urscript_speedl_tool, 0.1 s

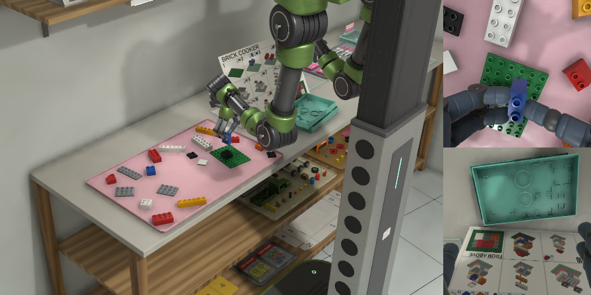R 352 1037 2296, 0 100 0, -61 0 -79, 126, tips 0 -75 146, 12 74 147, -12 74 147. L 33 1186 1977, -8 100 -5, 62 9 78, 10, tips 0 13 128, 12 -14 130, -12 -14 130. Base. Camera 2034, 1 53 85, 100 -1 0

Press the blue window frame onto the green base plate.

speedl(in_tool([0.000, 0.000, 0.000, 0.00, 0.00, 0.00]), a=5) # right
rq_move(0) # right
set_thumb([0.000, 0.000, 0.000]) # right
set_index([0.000, 0.000, 0.000]) # right
set_middle([0.000, 0.000, 0.000]) # right
speedl(in_tool([-0.052, 0.012, 0.041, 0.01, 0.05, 0.34]), a=5) # left
rq_move(255) # left
set_thumb([0.000, 0.000, 0.000]) # left
set_index([0.000, 0.000, 0.000]) # left
set_middle([0.000, 0.000, 0.000]) # left
set_base([0.000, 0.000, 0.00])
